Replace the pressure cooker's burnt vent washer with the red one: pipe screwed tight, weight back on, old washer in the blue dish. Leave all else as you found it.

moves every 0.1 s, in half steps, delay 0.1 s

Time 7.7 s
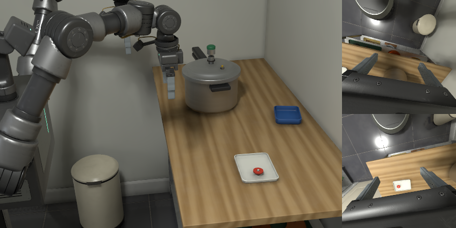C527 R493641575500600500487500599110e434580528 L452644682500600500487500599110e389579675

hold
R500496500 L500496500
R500484500e500484500 L500484500e500484500
R500470500e500468500 L500468500e499468502
R498456499e500456500 L498454499e500456500
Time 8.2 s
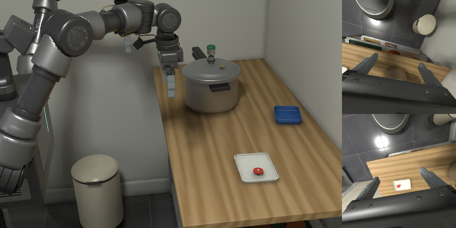C527 R493639575500600500487500599110e433579528 L452642682500600500486500599110e389578675

R499446497e497456501 L498446499e501452494
R498444499e497454501 L501444498e502450492
R500452500e500456500 L501452498e502454496
R500456500e500456500 L500458500e500456500
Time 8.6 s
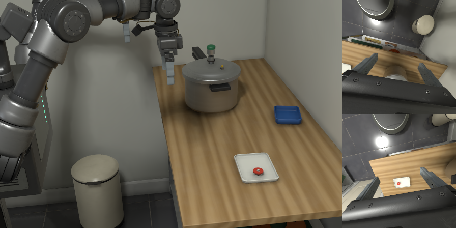C527 R493629575500600500487500599110e433570528 L452631682500600500487500599110e389569674

R500458500e500458500 L500460500e499458502
R500456500e500458500 L500456500e500456500
R500456500e500456500 L498456499e500456500
R501456498e500456500 L498456499e500456500
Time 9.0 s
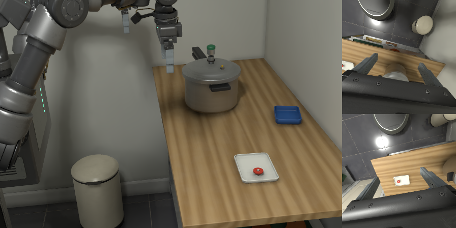C527 R493620575500600500487500599110e433561528 L452623682500600500487500599110e389560674

R501456498e500456500 L500456500e499456502
R500464500e503456499 L500462500e499460506
R500476500e504462497 L500476500e499468511
hold
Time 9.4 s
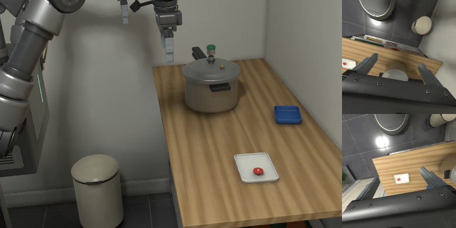C527 R493612575500600500487500599110e433552528 L452615682500600500486500599110e389551674

hold
R500500500
hold
hold
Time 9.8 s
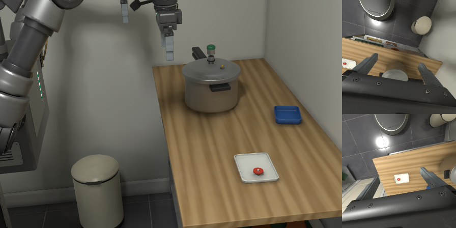C527 R493612575500600500487500599110e434550528 L452614682500600500487500599110e389549675

hold
hold
L496498503498502499500
L490500506496506498500
L482500509495510497500
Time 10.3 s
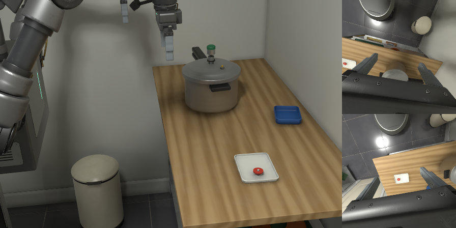C527 R493612575500600500487500599110e433550528 L452614682500600500487500599110e389549675

L476502512494514499500
L470504514492518498500
L468506515489522495500
L462510517486526493500
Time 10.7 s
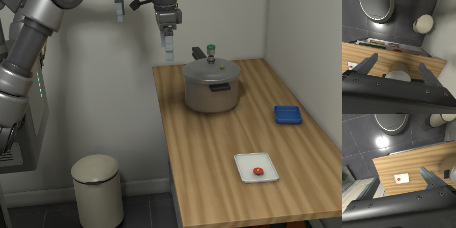C527 R493611575500600500487500599110e433550528 L448615685501600495496505600110e384550678

L458512517484530492500
L454518515483534489500
L452522511482538486500
L452526507480544486500
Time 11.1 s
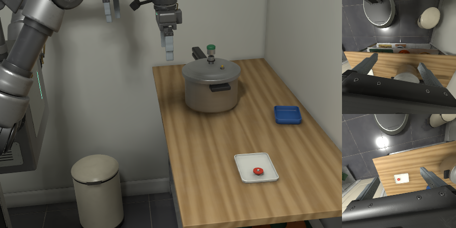C527 R493611575500600500487500599110e434550528 L439617688506598484517515597110e373556686

L452530502478550482500
L455536495476554477500
L457540487476558472500
L461544480473562469500
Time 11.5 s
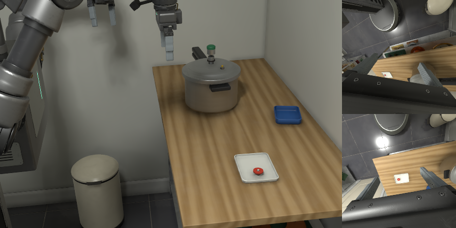C527 R493611575500600500487500599110e434550528 L430623689510594466551524583110e361566695

L465546471473566464500
L472546461473572457500
L478546451472574450500
L484550443469574446500
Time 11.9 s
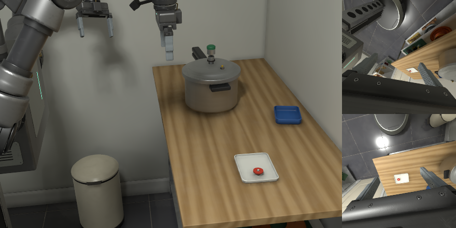C527 R493611575500600500487500599110e434550528 L423633683512582445587518546110e352582704

L491550442467566450500e506610541
L501550440468558457500e525614539
L521552446473542464500e540612532
L543556450478528473500e553602524
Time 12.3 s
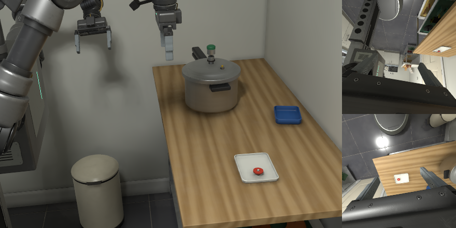C527 R493611575500600500487500599110e434550528 L421643672507563423599489499110e352605713

L558556448483522480500e571592520
L566550441488522485500e588580513
L567542433492524485500e597564507
L568534427495526484500e604546499
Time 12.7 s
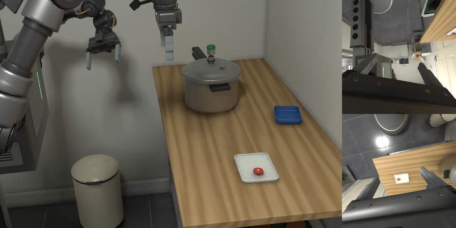C527 R493611575500600500487500599110e433550528 L431654661501552415595472484110e366624717

L568528420500528482500e611528493
L564520418506530483500e618512484
L558516417511530483500e616492478
L553512422515530483500e614476470
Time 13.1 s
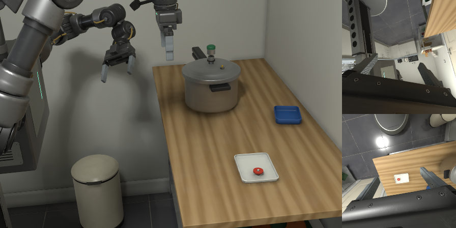C527 R493611575500600500487500599110e433550528 L444660646489552415586462466110e388631716

L549508426518530482500e609460466
L543506432522528482500e601448459
L540504439525526481500e591436454
L536504451530524481500e582426449
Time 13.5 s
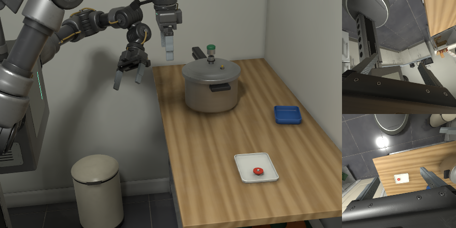C527 R493611575500600500487500599110e433550528 L455662631479564426571458444110e411624709

L535502462531522482500e570416446
L532498472532520481500e558412444
L531496484532518481500e544412444
L530494493534516481500e536410442
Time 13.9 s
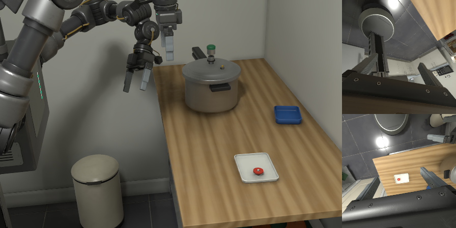C527 R493612575500600500487500599110e433550528 L462663622477580445556464425110e426608698

L530492502534514481500e528412440
L529488508533512483500e517416444
L529486514531508482500e509422446
L527484518529506483500e503428450
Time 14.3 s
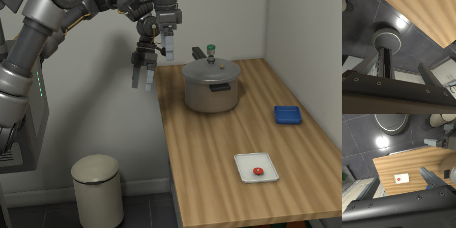C527 R493611575500600500487500599110e433550528 L468661622483593467543477413110e431590687

L523482521528506485500e498434452
L522480522525506486500e497442453
L520478522522504488500e494448459
L517480520519502489500e493456465
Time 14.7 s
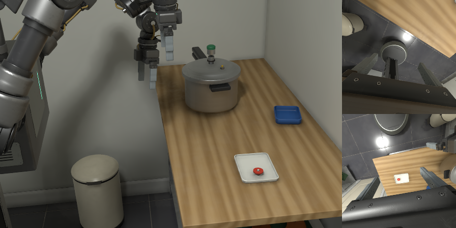C527 R493612575500600500487500599110e433550528 L473658626493599486538490408110e431577677

L513484518516500490500e493464470
L510486516513500493500e492472476
L508488511509500496500
L505492507506502496500
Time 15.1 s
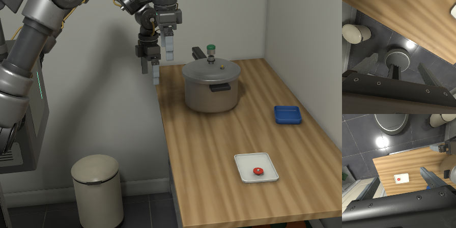C527 R493611575500600500487500599110e434550528 L476654630499600497537498407110e430569671

hold
hold
hold
B500500502
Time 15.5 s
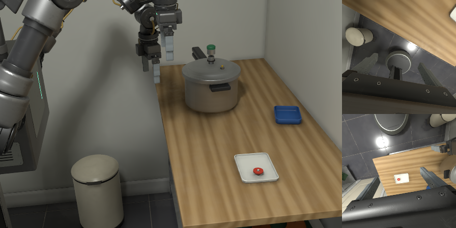C527 R493611575500600500487500599110e433550528 L477653631500600500536500407110e429568670

B500500510
B500500523
R498500504 L498500504500498500500 B500500537
B500500548
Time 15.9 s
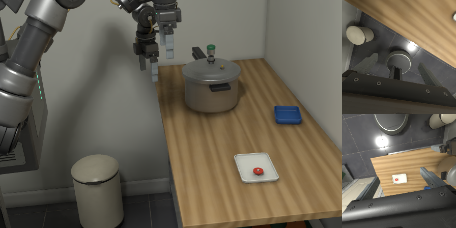C527 R492612581500600500482500598110e434550530 L473653636500600500540500408110e426568672

B500500558
B500500567
R497500501 L497498501 B500500571
B500500573
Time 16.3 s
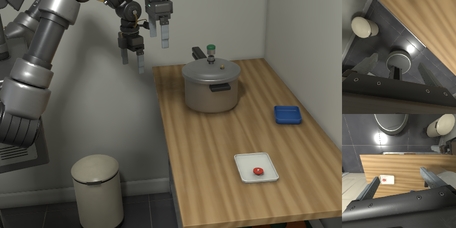C527 R485612605500600500464500593110e438550543 L456653655500600500557500418110e405568681

B500500575
L498500499 B500500572
R500498500 B500500568
B500500560
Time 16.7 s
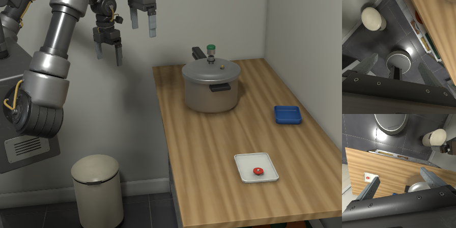C527 R471612631500600500445500583110e439550560 L432653674500600500574500432110e376568687

B500500550
R502500496 B500500538
L504500497 B500500526
R504500496 B500500512
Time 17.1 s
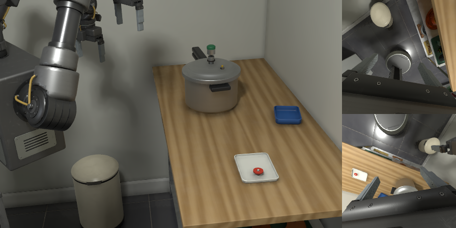C527 R459611645500600500433500575110e437550572 L414653682500600500582500443110e355568688

R504500496 L506500496 B504500502
B513500497
L504500500 B524500495
B535500493
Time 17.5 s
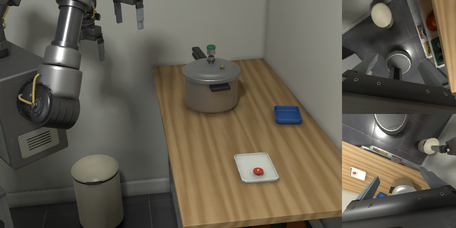C527 R461611647500600500433500574110e439550575 L416653684500600500583500444110e354568689

B545500492
B553500490
B559499489
B564499488
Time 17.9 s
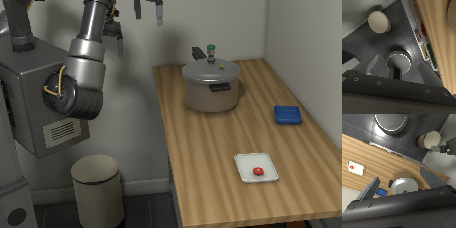C527 R479611660500600500435500576110e453550585 L435653697500600500581500442110e371568702

B564499490
B564499490
B562499490
B557499491
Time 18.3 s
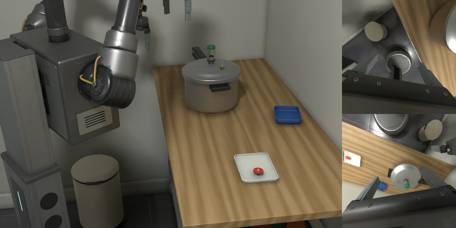C527 R504612674500600500437500578110e475550601 L461653713500600500579500439110e398568720

B551500492
L499498497 B541500494
B532500494
B520500495
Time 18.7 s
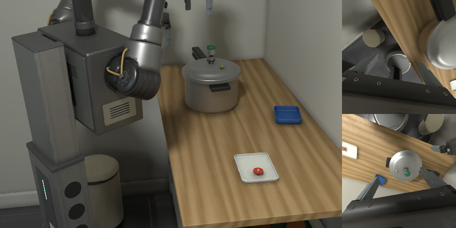C527 R523612685500600500439500579110e493550613 L481654725500600500578500437110e418568734

B509500498
hold
hold
hold
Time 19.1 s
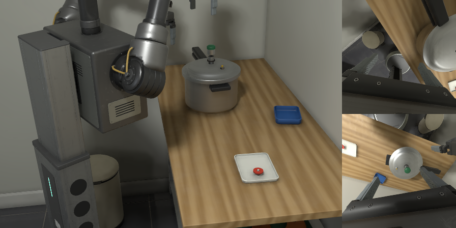C527 R526611686500600500440500580110e497550616 L484653726500600500578500437110e424568737

hold
hold
hold
hold
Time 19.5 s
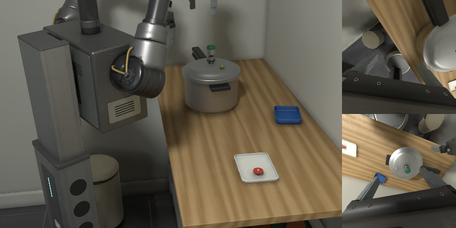C527 R526612686500600500440500580110e497550615 L484653727500600500578500437110e423568737

hold
hold
hold
R507526513504532504460 L500500500500488500460
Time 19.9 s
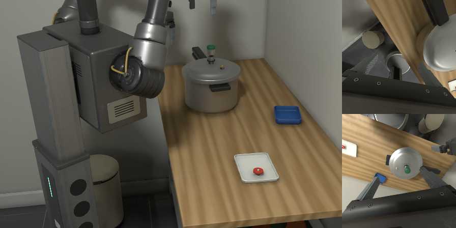C527 R526611686500600500440500580110e497550615 L484653726500600500578500437110e423568737

R513550522510564512460 L500500500500476500460
R518568531512584517460 L500500500500480500460
R521570533511588519500 L504500500500492500460
R521572533509590522468 L503500499500500500460
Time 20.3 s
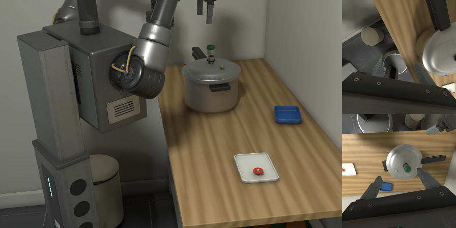C527 R528622691493600507479492598087e506554616 L484653727500600500584500446080e423568738

R519572534508592524500 L501500498500500500472
R517572533504590527500
R519570534503588530500
R518564531501582530500 L500498500
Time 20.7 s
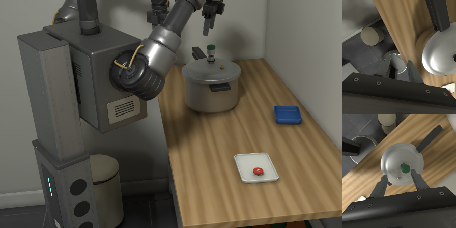C527 R532636698484597518543490590063e523564618 L484653726500600500584500446045e424568737

R516556526500572527500
R508534515500544518500
R502512505 L498500499
hold
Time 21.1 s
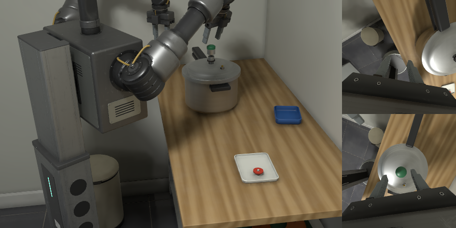C527 R535646702478594526576500565063e534576618 L484653726500600500584500446045e424568737

hold
R500500500
R502512505500500500494
R500530513
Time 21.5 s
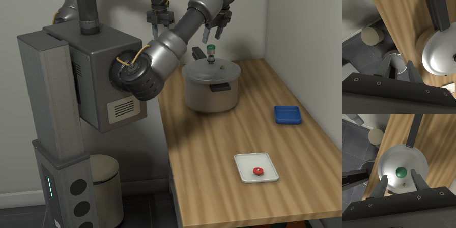C527 R534646702478594526576500565063e535576618 L484653726500600500584500446045e424568737

R497544514
R498546508
R501542503
R501530498
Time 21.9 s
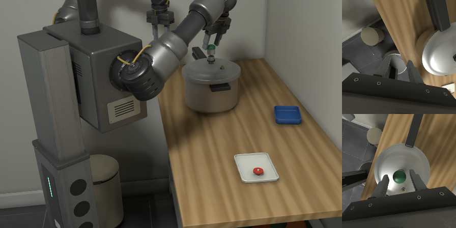C527 R534654704478594526576500565057e536581621 L484653727500600500584500446045e424568737

R501520498
R498508499
hold
hold
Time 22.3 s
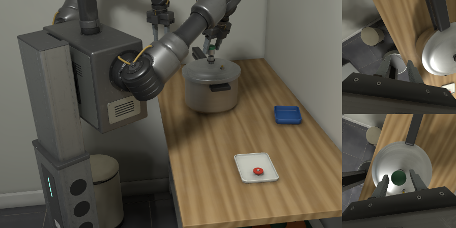C527 R534658704478594526576500565057e537583621 L484653726500600500584500446045e424568737

R500500500500500500460
R501500498500500500460
R500500500500500500460
R500500500500500500462
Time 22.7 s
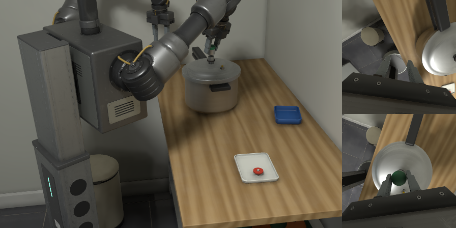C527 R534658704478594526576500565035e537583621 L484653726500600500584500446045e424568737

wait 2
R500494500
R500482500
R500472500
R498468499
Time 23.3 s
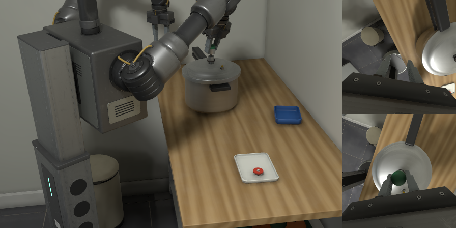C527 R534657704478594526576500565035e537583621 L484653726500600500584500446045e424568737

R498466499
R500462500
R501468498
R500482500
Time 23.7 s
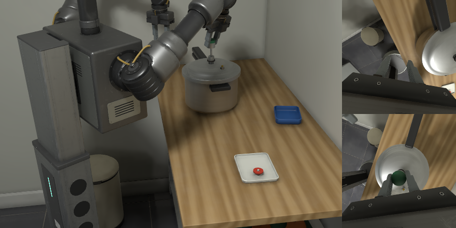C527 R534650704478594526576500565035e534579621 L484653726500600500584500446045e424568737

hold
hold
hold
R498492463500502500500
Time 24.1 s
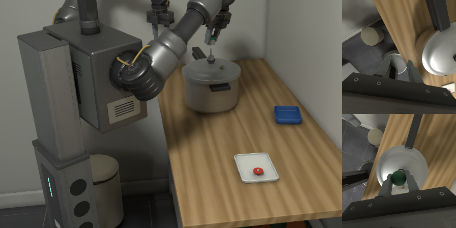C527 R534648704478594526576500565035e534578621 L484653726500600500584500446045e424568737

R498488425500506500500 L504498497
R498490394500508500500 L529492483
R500502381500508500500 L561484468
R500518381499510502500 L585480460
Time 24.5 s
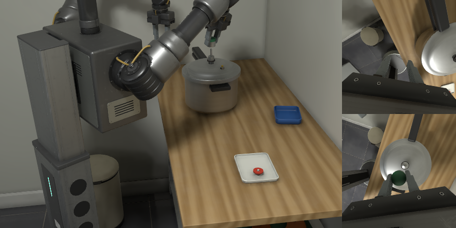C527 R534647693479594527578500562035e541574608 L486653726500600500584500446045e425568737

R500532386499510502500 L595480459
R499548392497510501500 L598484458
R496556397497508501500 L598486458e588500428
R495562399499508502500 L599492456e586506423
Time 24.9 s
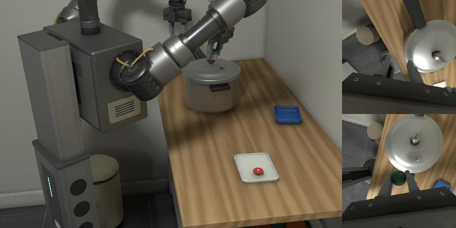C527 R534653670481594528583500556035e552576587 L504649718500600500584500446045e442567726

R496566397500508500500 L601496455
R498572402500510500500 L602506453
R499580414500510500500 L596514457
R499592432499510502500 L572524469
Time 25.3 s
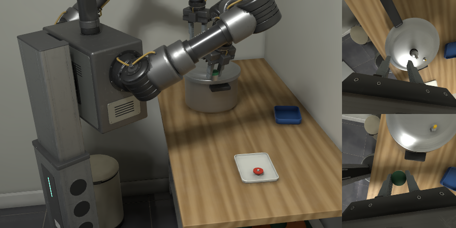C527 R533666649483594530586499551035e559583570 L524648708500600500584500446045e460570709

R497602449497510501500 L544528484
R498610468498510499500 L518520496
R497614483500510500500e523576512 L504510500
R499616493500510500500
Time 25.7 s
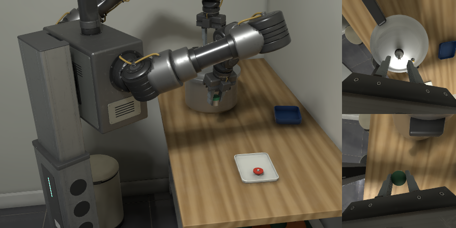C527 R533686638485594530589500545035e565597564 L535653704500600500584500446045e470577701

R501610498500508500500
R502586501
R500560500501502498500
R499540502503502499500
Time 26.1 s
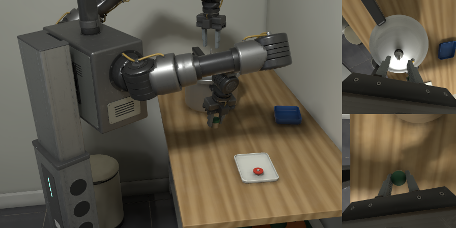C527 R533708637486594531592501540035e569613568 L535653704500600500584500446045e470577701

R498532499500502500522 L497498501
R500520500500500500500
hold
hold
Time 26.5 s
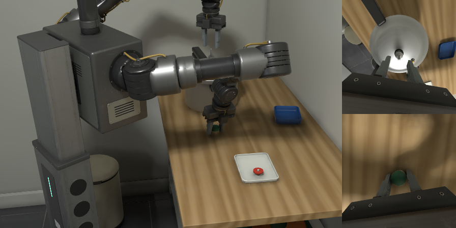C527 R533715637486594531592500539047e569618569 L535653704500600500584500446045e470577701

R498498499
hold
hold
hold
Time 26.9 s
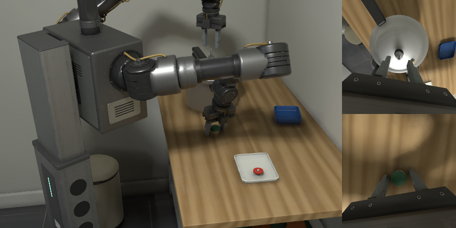C527 R533715637486594531592500540057e569618569 L535653704500600500584500446045e470577701

R500468500 L500520500500504500500
R499436502500502500492e495444493 L500540500500506500500
R501410507500506500500 L499548502
R499400511498510499500 L499542502
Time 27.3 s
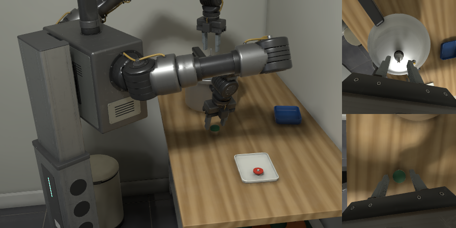C527 R533707637487594532592500539050e569614568 L535658704500600500583500444045e471579702

R499392515498514499500 L500538500
R500388518500518500500e475412496 L500532500500500500460
R499386520500518500500e471412496 L498522499500500500460
R501386521500518500500e467416494 L498508499500500500460
